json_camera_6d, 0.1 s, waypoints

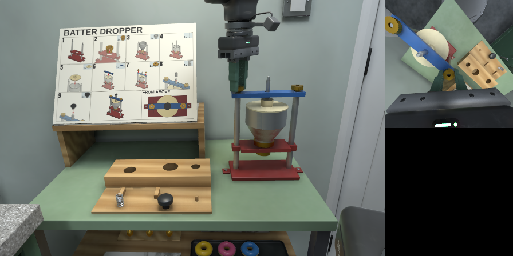R 118 -109 650, 4 93 36, -69 29 -67, 26. Camera 392, -4 -93 -36
{"arm": {"position": [0.118, -0.109, 0.650], "rotation": [0.724, 0.218, -0.654, -0.688, 0.285, -0.667], "gripper": 0.026}}

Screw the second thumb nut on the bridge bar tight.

{"arm": {"position": [0.117, -0.109, 0.649], "rotation": [0.888, 0.128, -0.442, -0.458, 0.335, -0.823], "gripper": 0.038}}
